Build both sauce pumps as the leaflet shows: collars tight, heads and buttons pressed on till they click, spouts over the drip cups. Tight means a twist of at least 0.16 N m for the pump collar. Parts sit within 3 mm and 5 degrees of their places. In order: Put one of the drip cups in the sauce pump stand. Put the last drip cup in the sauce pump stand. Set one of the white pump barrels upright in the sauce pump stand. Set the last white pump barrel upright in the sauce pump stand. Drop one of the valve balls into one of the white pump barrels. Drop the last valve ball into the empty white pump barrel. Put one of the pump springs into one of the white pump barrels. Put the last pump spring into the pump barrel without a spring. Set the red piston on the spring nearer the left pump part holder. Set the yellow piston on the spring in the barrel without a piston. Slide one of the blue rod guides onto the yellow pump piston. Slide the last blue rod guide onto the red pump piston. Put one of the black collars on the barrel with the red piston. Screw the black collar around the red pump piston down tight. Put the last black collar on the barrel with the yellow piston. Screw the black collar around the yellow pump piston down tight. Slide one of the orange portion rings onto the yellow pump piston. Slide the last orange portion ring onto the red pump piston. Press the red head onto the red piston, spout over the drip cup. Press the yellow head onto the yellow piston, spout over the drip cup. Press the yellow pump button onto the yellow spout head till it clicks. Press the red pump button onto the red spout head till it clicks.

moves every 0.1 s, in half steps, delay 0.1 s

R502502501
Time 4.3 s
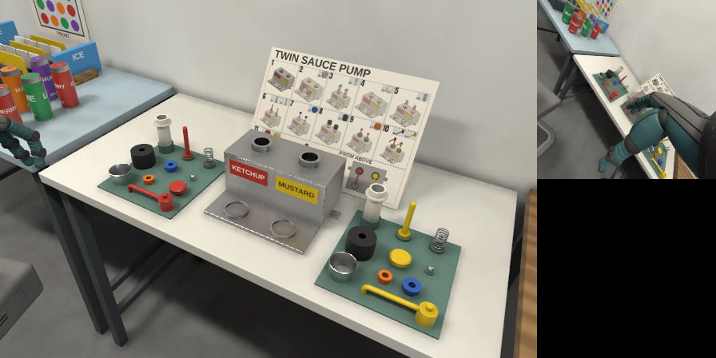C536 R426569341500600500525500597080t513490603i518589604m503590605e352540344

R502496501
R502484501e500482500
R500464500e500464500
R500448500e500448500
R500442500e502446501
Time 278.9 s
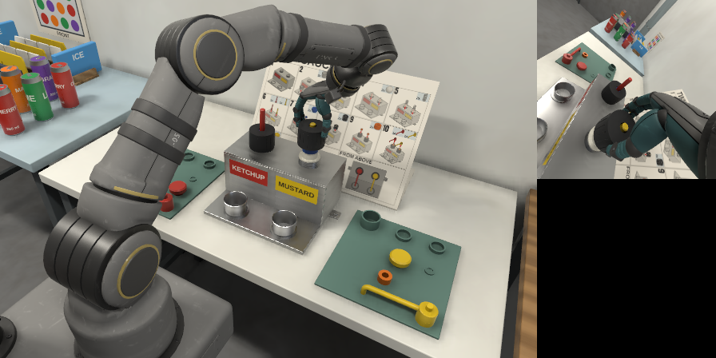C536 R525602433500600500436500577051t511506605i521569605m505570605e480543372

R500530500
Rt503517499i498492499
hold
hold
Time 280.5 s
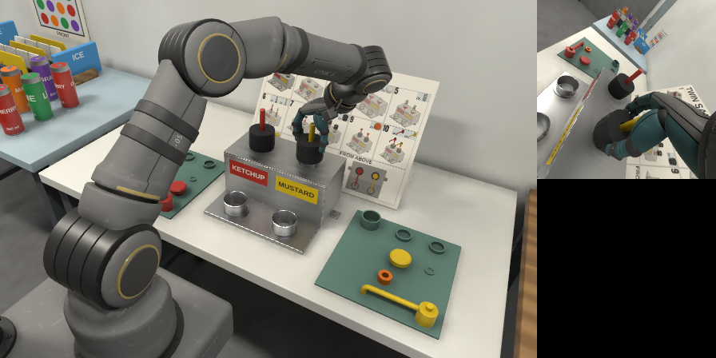C536 R525610433500600500436500577051t513506605i520570605m505570605e481545373

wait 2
R502502501500514500500
R502502501499530502500
R502502501499552502500
R500502500502570501500
R500502500501590498500
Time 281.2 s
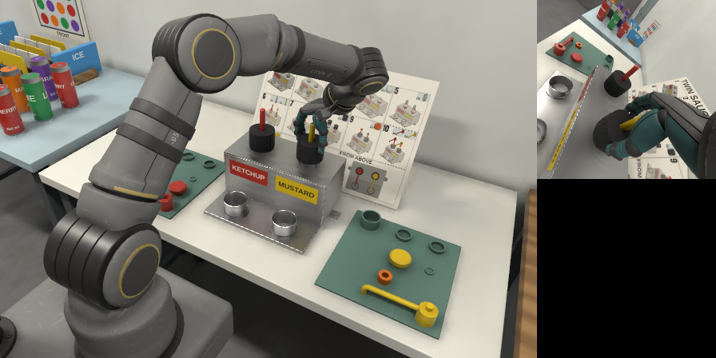C536 R525610433500600499448500585051t513506605i520570605m505570605e478542372

R500502500501606498500
R502502501500616500500
R502500501500620500500e425468477
R502502501500622500500
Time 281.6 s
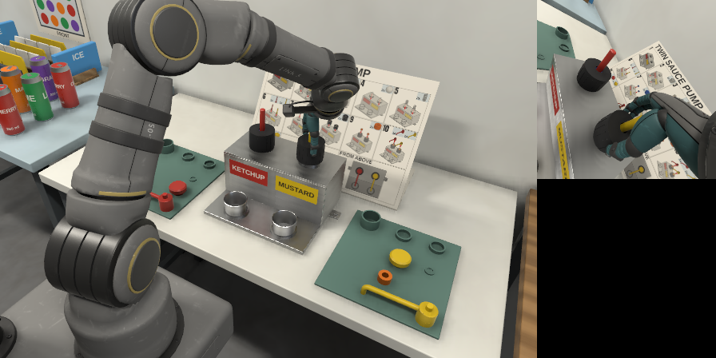C536 R525610433500600500504500600051t512506605i520570605m505570605e468534365

R500504500500622500500
R502504501500622500500e378544567
R502502501498620499500
R502498501498620496500
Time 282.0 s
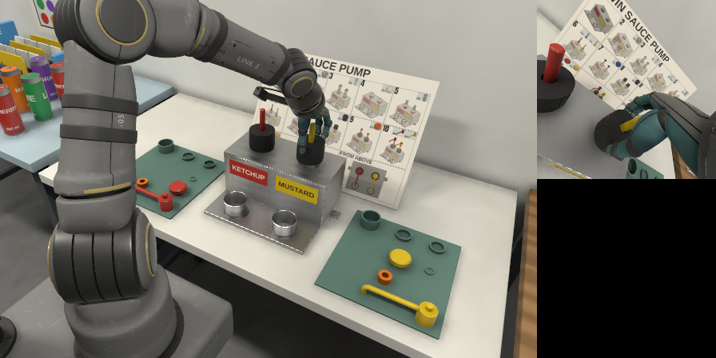C536 R525611433498600500570501571051t511506605i520570605m505571605e453534368

R502498501498622496500
R502500501498622496500
R502500501498622499500
R500500500498622499500
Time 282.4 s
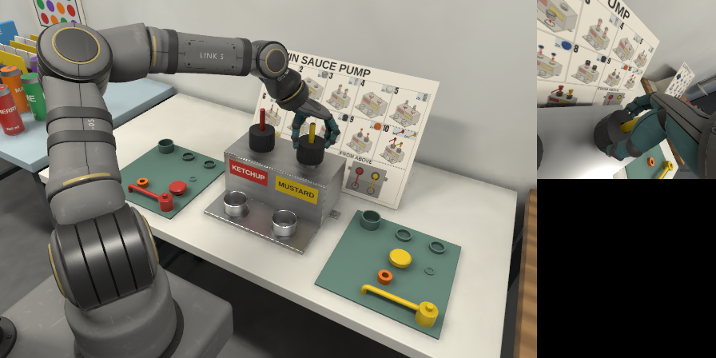C536 R526611433499600501600501507051t511506605i520570605m505571605e435554385

R500500500498616499500
R501500498497582497500
R500500500497542500500t504516499
hold
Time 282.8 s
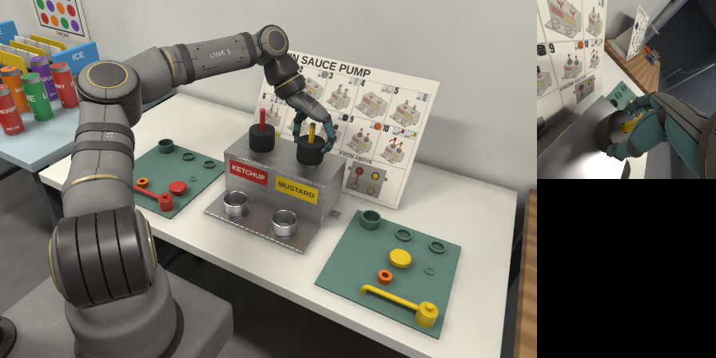C536 R526611433500600501583500444051t510506605i520570605m505571605e442569394

R500500500
hold
Rt503512499i499493500m500494499
R499502502t501504500i500498500m500498500
R497504500t500499500i500501500m500501500
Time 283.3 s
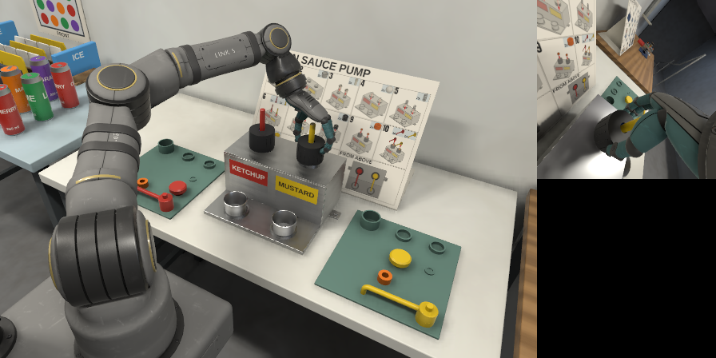C536 R526611433500600500580500439052t511506605i520570605m505571605e444569395

Rt500499500i500501500m500501500
R497504500500494500500t500498500i500501500m500502500e487508499
R499504502500470500500t500497500i500502500m500502500e470494492
R500504500500440500500t500497500i500503500m500503500
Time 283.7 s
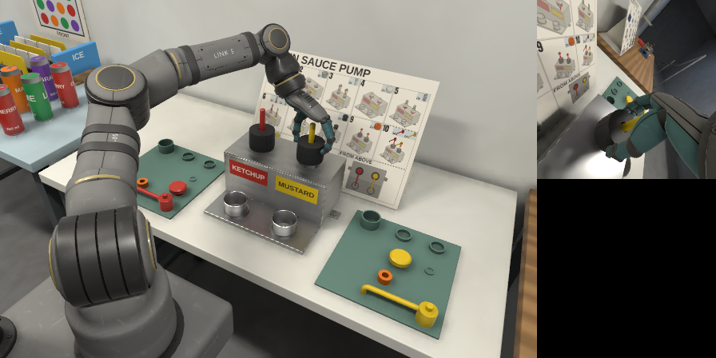C536 R525611433500600500581500441056t511504605i520573605m505574606e444569395

R500502500500408500500
R501502498500388500500m500502500
R501502498500376500500t501500500i500502500
R501502498500372500500e525368416
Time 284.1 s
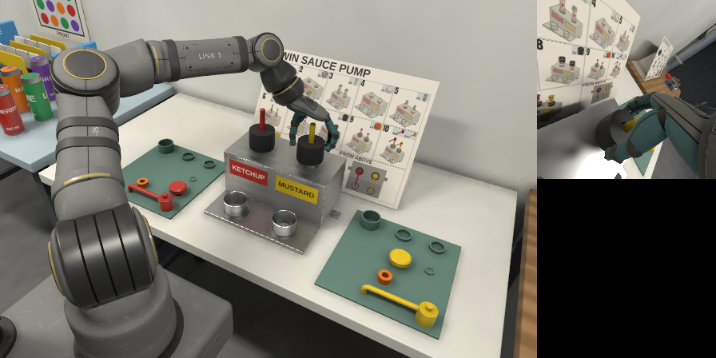C536 R525611433499600500600501491061t511502605i520575605m505576606e435562390

R500504497500372500500t501500500
R500506497500372500500t501500500
R501502498502372501500
R503496500503372500500e633442417
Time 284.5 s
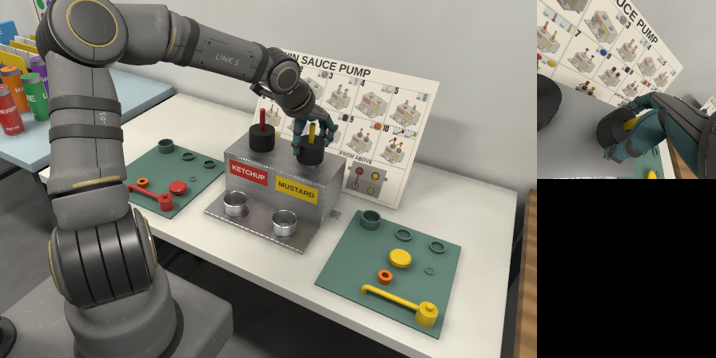C536 R525612433499600498578502563062t512502605i520577605m505577606e445539374

R502490501504372498500
R502492501504372501500
R503496503503372503500
R503500500502370504500
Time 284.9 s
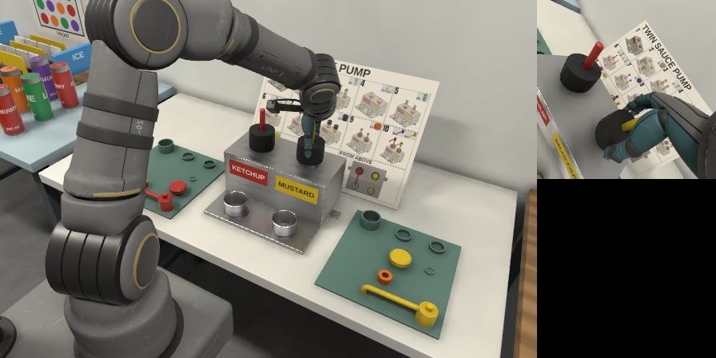C536 R525611433501600499512501599062t512502605i520577605m505577606e465532364

R502502501502370501500
R501504498500370503500e581578550
R501504498500372503500
R501504496499380504500
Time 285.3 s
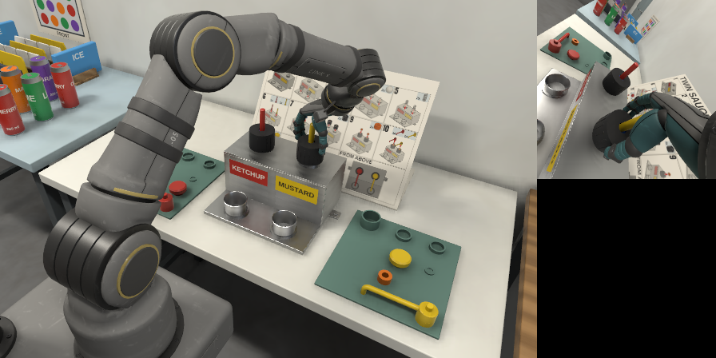C536 R525611433501600500439501579062t512502605i520577605m505577606e479542371

R501504496499416504500
R501504496499456502500
hold
hold
